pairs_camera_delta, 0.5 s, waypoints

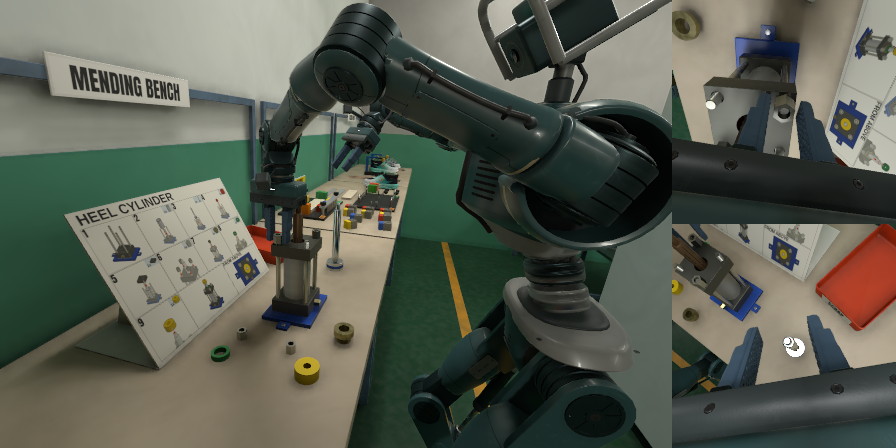R 15 -168 922, -58 81 -9, -52 -28 81, 46. L -125 26 699, -5 96 29, -92 -16 35, 27. Base. Camera 430, 5 -95 -30

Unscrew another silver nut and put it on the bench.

R: position x=+0 y=+0 z=+0 | L: position x=+0 y=+0 z=-1 rotation rx=-3.3 ry=+58.1 rz=+17.7 | base forward=+0 left=+0 turn_left=+0.0
